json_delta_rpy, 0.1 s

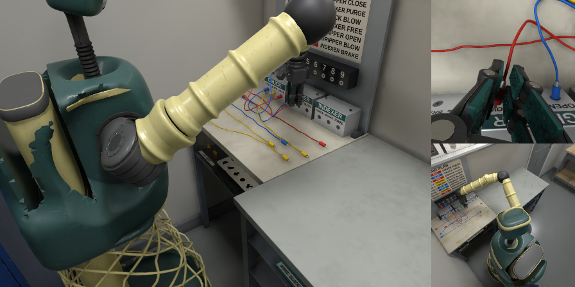R 771 7 969, 0 -1 -100, 34 94 -1, 12. Base. Camera -24 -911 1585, 35 75 -56, 88 -47 -9

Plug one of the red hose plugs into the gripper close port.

{"arm": {"position": {"x": 0.4, "y": 8.8, "z": -12.3}, "rotation": {"roll": 0.0, "pitch": 0.3, "yaw": 4.9}, "grip": 0.00}}
